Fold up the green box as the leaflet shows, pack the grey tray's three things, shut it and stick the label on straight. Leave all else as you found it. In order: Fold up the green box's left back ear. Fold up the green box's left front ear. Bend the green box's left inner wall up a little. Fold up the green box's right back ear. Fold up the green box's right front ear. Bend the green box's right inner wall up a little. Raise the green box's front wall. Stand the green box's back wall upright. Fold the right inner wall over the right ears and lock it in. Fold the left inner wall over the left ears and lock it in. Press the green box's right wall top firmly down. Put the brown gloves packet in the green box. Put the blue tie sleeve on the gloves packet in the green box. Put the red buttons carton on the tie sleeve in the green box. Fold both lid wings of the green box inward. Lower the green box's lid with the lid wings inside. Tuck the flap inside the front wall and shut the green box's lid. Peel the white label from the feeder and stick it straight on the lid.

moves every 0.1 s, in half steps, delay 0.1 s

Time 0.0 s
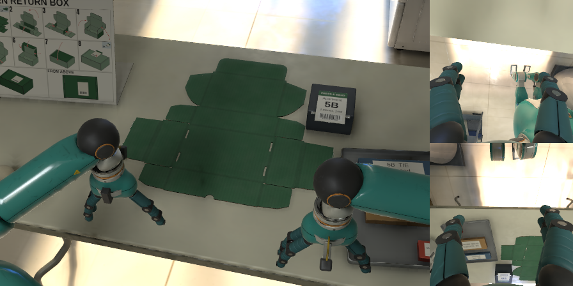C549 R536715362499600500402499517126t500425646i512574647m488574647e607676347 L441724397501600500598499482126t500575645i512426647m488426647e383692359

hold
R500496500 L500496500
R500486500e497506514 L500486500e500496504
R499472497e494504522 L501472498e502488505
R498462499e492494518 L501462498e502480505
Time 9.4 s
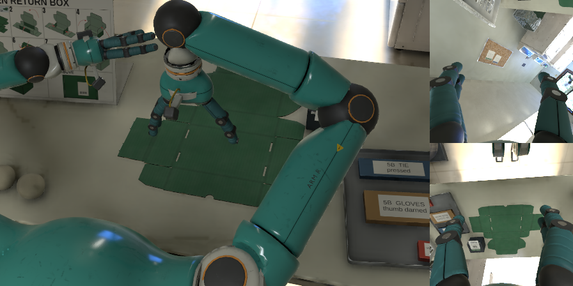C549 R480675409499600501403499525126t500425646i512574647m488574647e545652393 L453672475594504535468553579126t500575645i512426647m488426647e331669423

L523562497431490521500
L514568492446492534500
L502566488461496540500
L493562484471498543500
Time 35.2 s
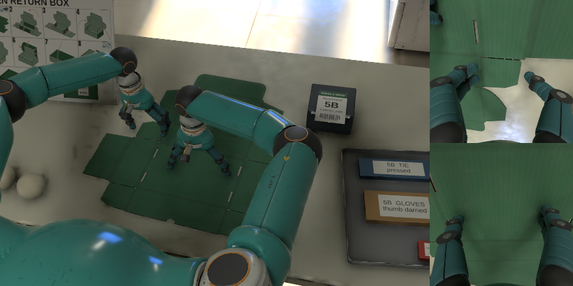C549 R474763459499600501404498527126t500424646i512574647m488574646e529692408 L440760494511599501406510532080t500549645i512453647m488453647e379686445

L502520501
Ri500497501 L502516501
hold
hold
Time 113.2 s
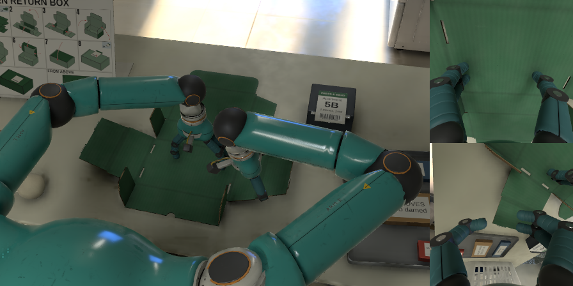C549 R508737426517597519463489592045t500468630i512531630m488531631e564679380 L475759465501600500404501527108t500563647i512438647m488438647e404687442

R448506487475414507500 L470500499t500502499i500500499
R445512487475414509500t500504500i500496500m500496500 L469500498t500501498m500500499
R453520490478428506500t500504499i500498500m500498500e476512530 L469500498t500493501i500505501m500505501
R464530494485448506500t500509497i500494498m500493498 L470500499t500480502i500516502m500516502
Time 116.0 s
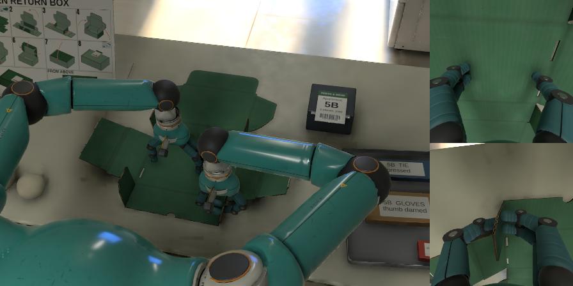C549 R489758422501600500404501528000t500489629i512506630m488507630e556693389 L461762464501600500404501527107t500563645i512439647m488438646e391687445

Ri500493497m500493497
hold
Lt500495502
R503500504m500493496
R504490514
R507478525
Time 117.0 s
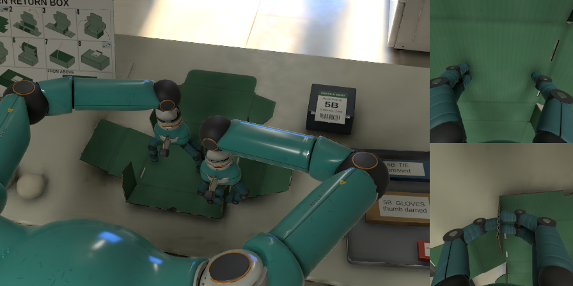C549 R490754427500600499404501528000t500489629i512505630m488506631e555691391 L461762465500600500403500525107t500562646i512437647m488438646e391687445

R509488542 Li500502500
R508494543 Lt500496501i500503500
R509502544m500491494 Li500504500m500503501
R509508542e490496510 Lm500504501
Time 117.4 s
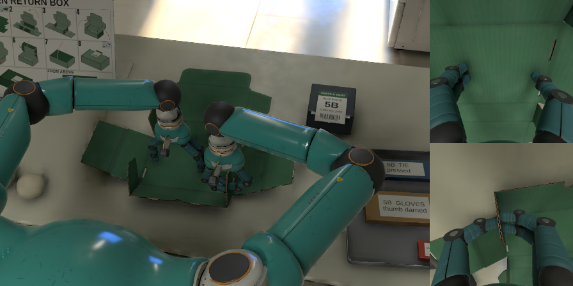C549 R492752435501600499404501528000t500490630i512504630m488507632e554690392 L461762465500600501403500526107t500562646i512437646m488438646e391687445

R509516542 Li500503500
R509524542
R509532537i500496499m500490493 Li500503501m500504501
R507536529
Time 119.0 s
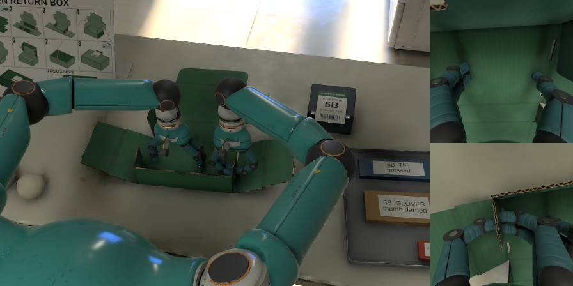C549 R496758449497598479404503527000t500490628i512504630m488506631e542694401 L461762465501600501404501526107t500562645i512439646m488439646e391687445

R499520502483500502500
hold
R498518499 Lm500504501
Lt500494502
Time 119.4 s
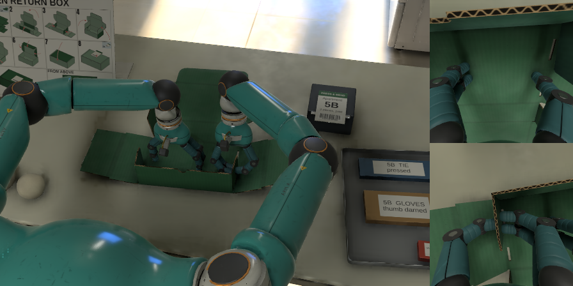C549 R496759449494594466404504526000t500489628i512504630m488506630e536696404 L461762465501600501404501526105t500562645i512439647m488441647e391687445

Lm500503501
hold
R498516499503502499500 Li500504500m500502501
R497510494518500496500
R495502488534500492500 Lm500501501
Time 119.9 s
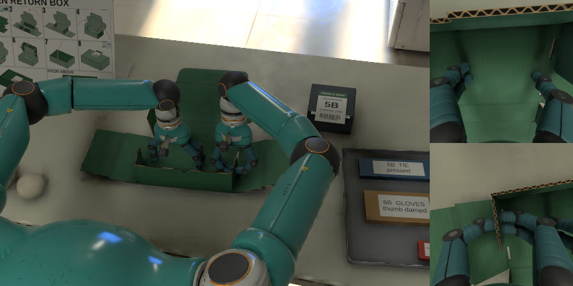C549 R496759449495595470404503527000t500489628i512504630m488506630e537696404 L461762465501600501404501526105t500562646i512439647m488441647e391687445

R494496483542500491500e560480463
R495496481543500492500e557478461 Lt500494501
R495496481543500492500 Li500502500
R494498483543500492500 Li500501500m500500501
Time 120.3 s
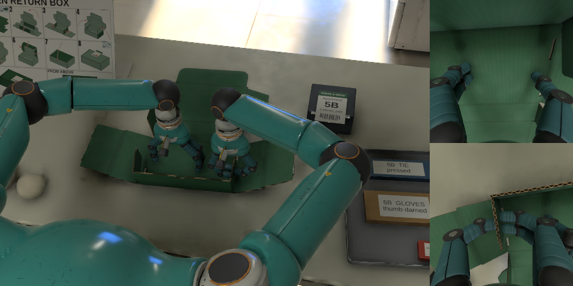C549 R496756446502600506404501527000t500490629i512504630m488506631e551690395 L461762465501600501404501526104t500561646i512441647m488441647e391687445

R495500484545500493500t500508497m500490493 Lm500500501
R495500484542500494500t500506498i500497499m500492495 Lm500499500
R494502490524500498500t500502499i500499499m500497498 Li500500501
Rt500499500i500501500m500501500 Li500499500
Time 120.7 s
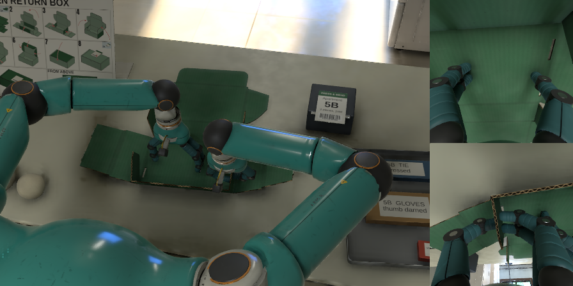C549 R495754444506594532404497527000t500490629i512504630m488506631e556690390 L461762465501600501404501526103t500561646i512441647m488440647e390687445

R499506502t500498500i500502500m500502500 Lt500496501
R499506502500502500500t500496500i500504500m500503500 Li500498500
Rt500496500i500505500m500504500
Rt500487501i500514500m500513499
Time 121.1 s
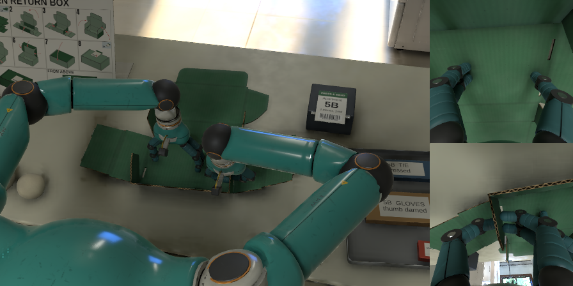C549 R495755444507594533404497528004t500486629i512507630m488509631e557691389 L461762465501600501404501526103t500561646i512441647m488440647e391687445

R502502501t500491501 Lt500497501m500499500
Rt500495500i500510500 Li500497500
Rm500503500
Lt500498501
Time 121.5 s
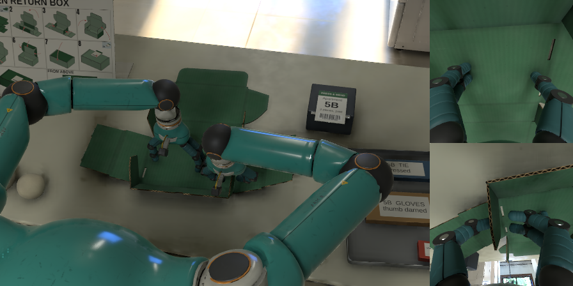C549 R495755444507594533404497528025t500478629i512519630m488520630e557691389 L461762465501600501404501526103t500561646i512441647m488440647e391687445

Li500496500
hold
Lm500499499
hold
Lt500499500i500495499
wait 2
R500498500t500497500i500504500m500504500 Lt500499501i500494500m500500501
R499476493t500495500i500506500m500506500 Li500494500
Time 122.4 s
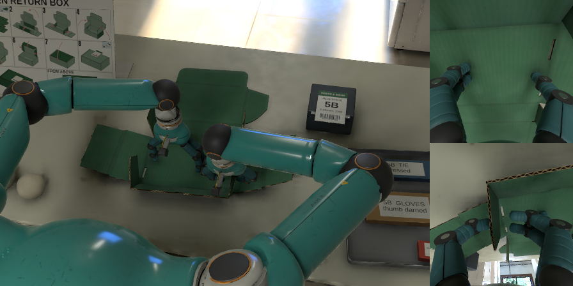C549 R495755443507594533404497528025t500478629i512520630m488520630e557691389 L461762465501600500404501527104t500561645i512440646m488439646e391687445

R498452487t500497500i500503500m500503500
R496440491t500495500i500505500m500505500 Lt500499501
R500442504496498500500 Lt500499501
R513462546491496500500 L496526495i500502500
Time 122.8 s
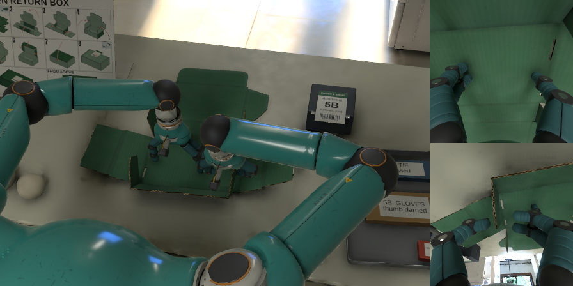C549 R494744441506594533404497527035t500473629i512526630m488526630e558686388 L461762465501600501404501527108t500562645i512435647m488439647e391687445

R523484589488496500500 Li500504500
R526494613486494501500e460492539
R527494619486494501500
R525494610487494502500
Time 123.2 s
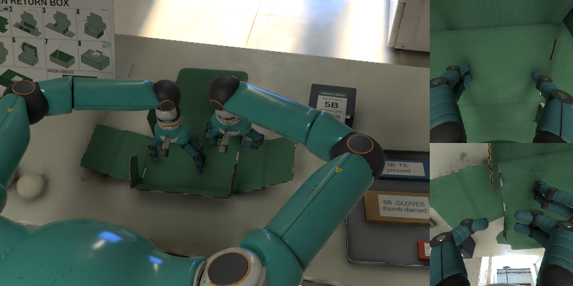C549 R499740460505597524403499524039t500471629i512528630m488528630e553683394 L461762465501600501404500527107t500563646i512438646m488440647e391687445

R523496602490494501500 Li500501500m500499500
R521496590491496500500 Lt500497501
R516498569494496499500
R513500558496496500500
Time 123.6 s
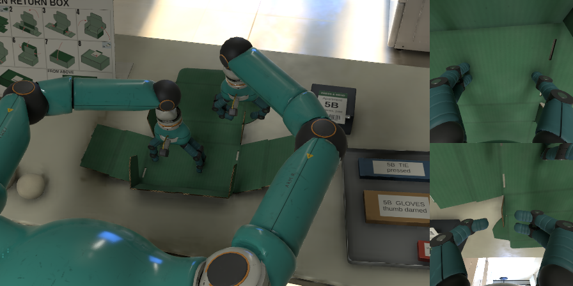C549 R503738481503599515402500520039t500471629i512528630m488528630e538683404 L461762465501600501404500527106t500563646i512438646m488440646e391687445

R513500555496498500500
R512498553496498500500 Li500502501
R508500534
hold
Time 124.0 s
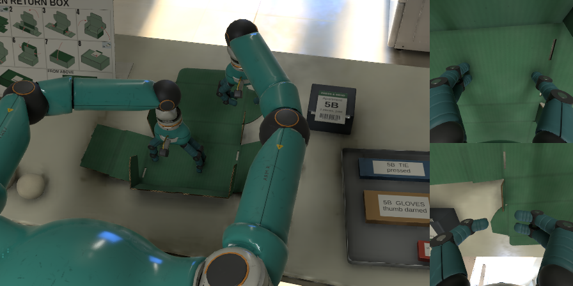C549 R506738491502599511402500518039t500471629i512528630m488528630e522683411 L461762465501600501404500527106t500562646i512438646m488439646e391687445

hold
hold
hold
Li500503500
hold
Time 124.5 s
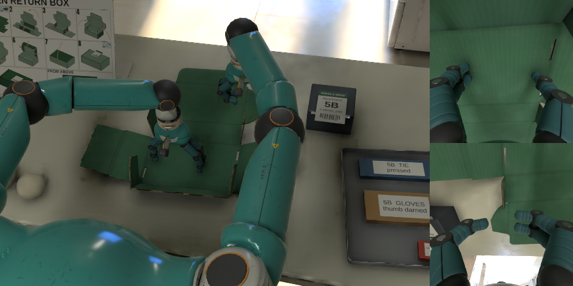C549 R506738492502599512402500518039t500471629i512528630m488528630e520682412 L461762465501600501404500527106t500562646i512439646m488439646e391687445

R499502502
Lt500496501i500503501
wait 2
R496536503t500503500m500499500
R495568502t500505499i500498499m500498499
R496572503t500506500i500493500m500495500
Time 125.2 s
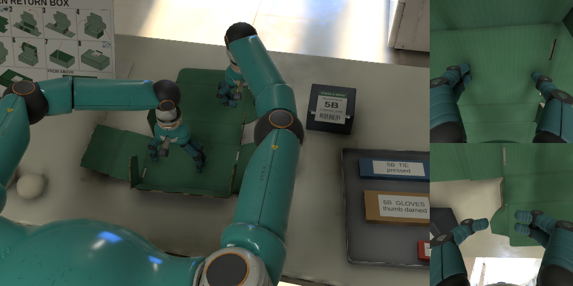C549 R505743492502599512402500518038t500472629i512528630m488528630e520684412 L461762465501600501404500527106t500562646i512439646m488439646e391687445

R500556504i500490500 L496528495
R501550503t500502501i500496501m500496501
R501544503i500495500m500495500
R501528503t500501500m500495500
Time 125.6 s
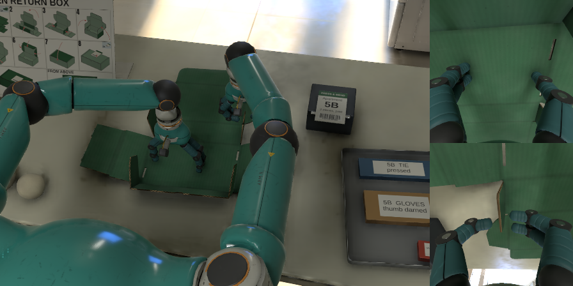C549 R505755492502599512402500518027t500477629i512521631m488523631e518691412 L461762465501600501404500527106t500562646i512439646m488439646e391687445

Rt500502500
Rt500503500
Rt500502499i500498499m500498499
Rt500502500i500500501m500499500
Rt500502499i500498499m500498499
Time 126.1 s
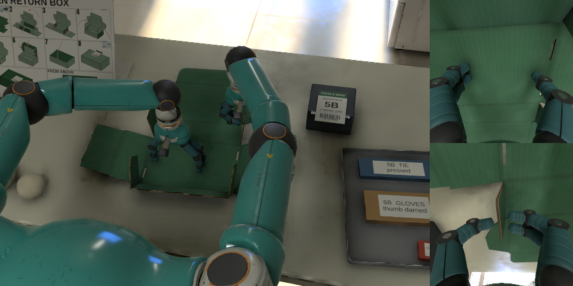C549 R505758492502599512402500518020t500480629i512517630m488518630e517693412 L461762465501600501404500527106t500562645i512439646m488439646e391687445

Rt500504501i500496501m500496501
Rt500504500i500495500
Rt500504501m500496501 Lm500499501
Rt500504500i500495500m500495500
Ri500495500m500495500
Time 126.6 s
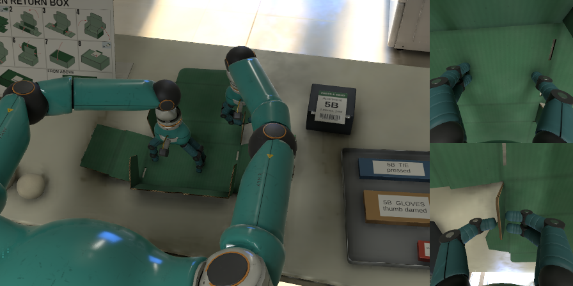C549 R505757492502599512402500518013t500484629i512513631m488514631e517693412 L461762465501600501404500527106t500562645i512439646m488439647e391687445

Rt500504500i500495500m500495500 Lt500495500i500503501
Rt500504500i500495500m500495500
Rt500504500i500495500m500495500
Rt500504500m500495500 Lt500496501m500499500
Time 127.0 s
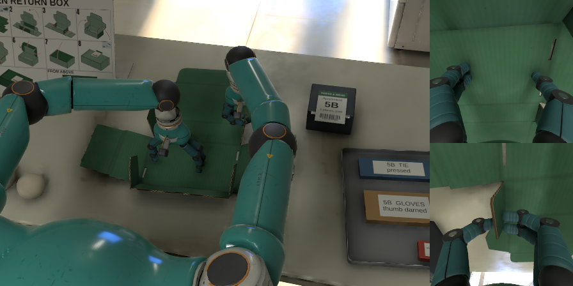C549 R505757492502599512402500518003t500488630i512508631m488509631e517693412 L461762465501600501404501527106t500562645i512439647m488439647e390687445

Rt500502498i500498498m500498498
Rt500505496i500496497m500497497 Lt500496502
Rt500507494i500494495m500495495
hold
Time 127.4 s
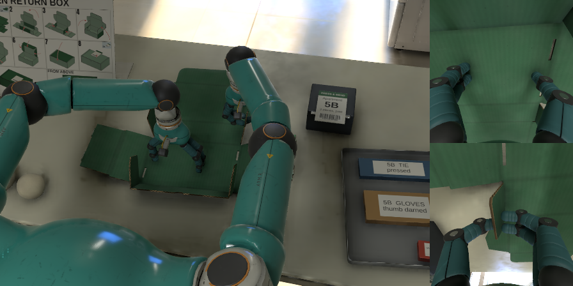C549 R505757492502599512402500518000t500490629i512507631m488507631e517693412 L461762465501600501404501527106t500562645i512439647m488439647e390687445

Rt500508495i500492496m500493496
Rm500493497
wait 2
R499492490e525488496 Lt500496502
R494482478 Lm500499499
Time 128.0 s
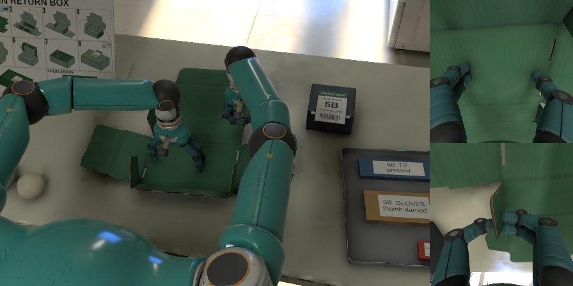C549 R505757492502599512402500518000t500490629i512507631m488507631e517693412 L461762465501600501404501527106t500562645i512439647m488439647e391687445

R494480469
R495484465
R490486465 Lm500501500
R488488464500500500500 Lt500495501m500501500
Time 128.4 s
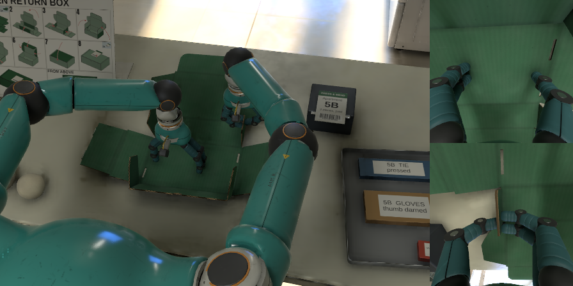C549 R504754486503599513402500518000t500490630i512506631m488506630e528690409 L462762464500600500404500528106t500562646i512439647m488438646e391687445

R488490461503498499500
R489496459504498500500t500509495i500491495
R488500461504500500500 Li500504501
R486504460504500500500 Lm500500501
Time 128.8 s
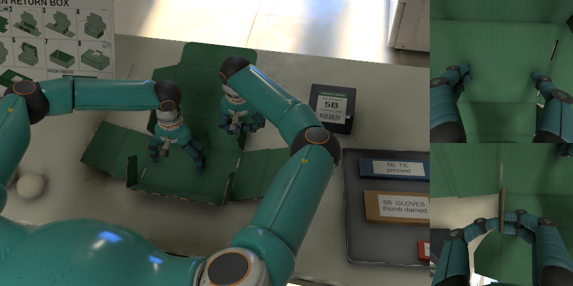C549 R503752478504599516402501518000t500490630i512507632m488505630e538689404 L461762464500600500404500528106t500562646i512439646m488439646e391687445

R485510457504498500500i500490493m500496499
R485516457502498501500e530500480
R489522459502498501500
R489526462502498501500
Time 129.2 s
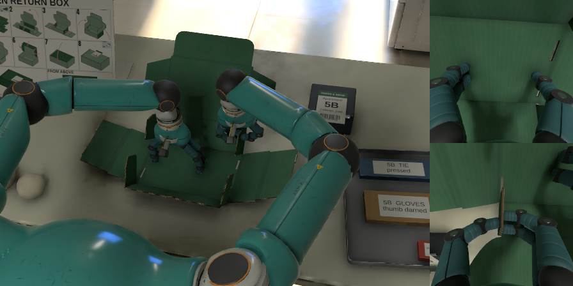C549 R501751470505598521402501518000t500490629i512507632m488505630e545689400 L461762464501600500404501528106t500562646i512439646m488439646e391687445

R488532464500498500500
R489536466500498500500i500489492 Li500504501
R493528480 Lm500501500
hold
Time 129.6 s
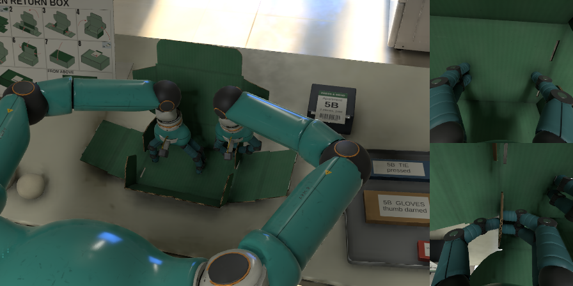C549 R499755463505597524402501518000t500490629i512507632m488505630e549690396 L461762464501600500404500528106t500562646i512439646m488439647e391687445

R497512498497500501500
Lm500501501
Rt500508496i500489491m500496499
R498514499500498500500t500510495i500487490m500495498
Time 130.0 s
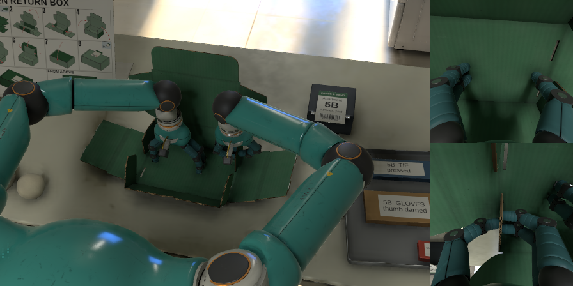C549 R499756462505597525402501518000t500490629i512507632m488505630e550691396 L461762464500600500404500528106t500562646i512439646m488439646e391687445

R496520495508498498500t500515491i500483486m500490495
R494526490516498495500t500516489i500482485m500489494
R493524492511498497500t500516490
hold
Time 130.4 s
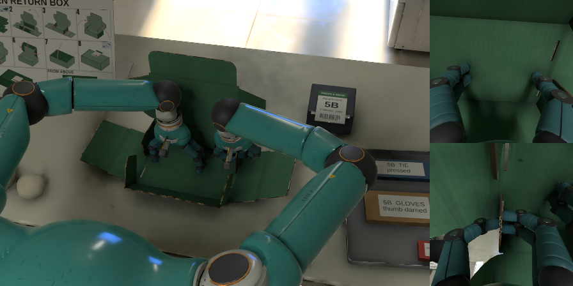C549 R499757461507594533402501518000t500490629i512507632m488505630e551692394 L461762464501600501404500528106t500562646i512439647m488439647e391687445

hold
L499504497498500499500t500499500i500500501m500498500
L501476494498502499500t500501500i500499501m500496500
L502440492t500512500i500488501m500487500
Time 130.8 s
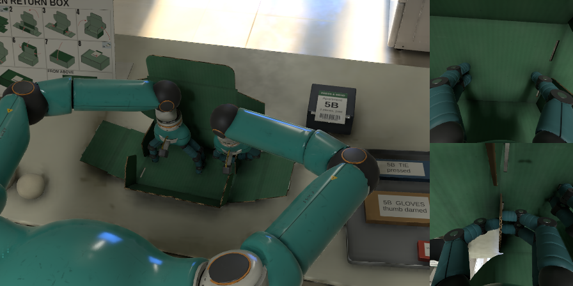C549 R499757461508594535402501518000t500490628i512507632m488505630e552692394 L461762464500600500404500528105t500561646i512440647m488439647e391687445

L501414494t500513500i500487500
L498408492i500490499e489442499
L495406493t500505500
L477418501t500502500
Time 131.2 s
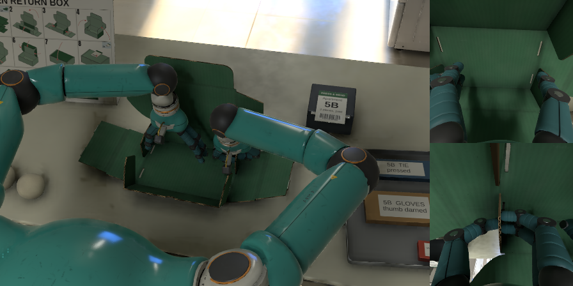C549 R499757461507594534402501518000t500491628i512506631m488505630e552692394 L461745462501600500404501529126t500573646i512427647m488426647e388678445

L457436508
L433456517
L413472524
Rt500516491i500483485m500489495 L410480525
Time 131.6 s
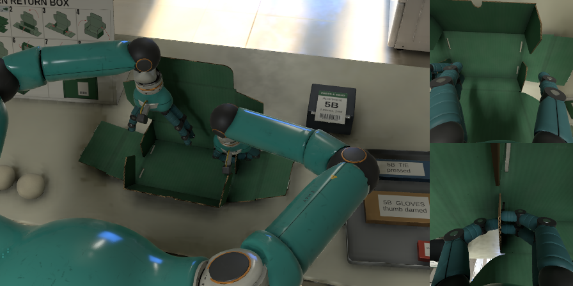C549 R499757461507594534402501518000t500491628i512506631m488505630e552692394 L452730463501600500404501528126t500575646i512426647m488425647e379670444

L418484523497498501500e433486485
L439492519492492498500
L459500516486484492500
L469510515477472487500
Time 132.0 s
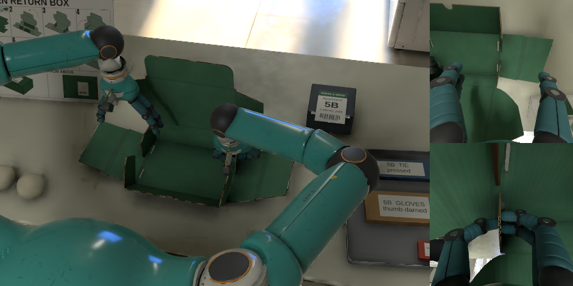C549 R499757461507594534402501518000t500491628i512506631m488505630e552692394 L435726467503600498403503526126t500575646i512426647m488425647e364668441

L472514514469460482500
Ri500482484 L473522515456446475500
L476528514449438472500
L480530512449436472500e458538485
